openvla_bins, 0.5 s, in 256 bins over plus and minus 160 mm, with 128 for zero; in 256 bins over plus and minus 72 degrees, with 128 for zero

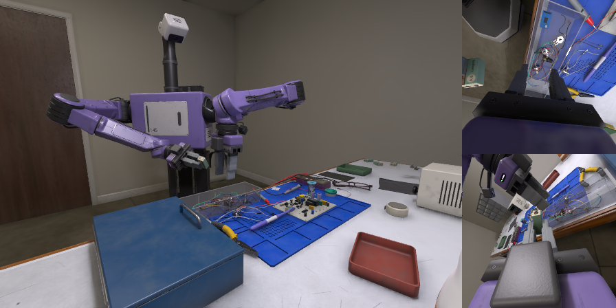R -108 30 749, 84 24 -49, -49 72 -49, 16. L -19 60 665, -5 98 21, 67 19 -72, 44. Camera 294, -1 -98 -19

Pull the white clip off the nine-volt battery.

176 141 101 128 137 130 0 132 102 129 131 116 133 120
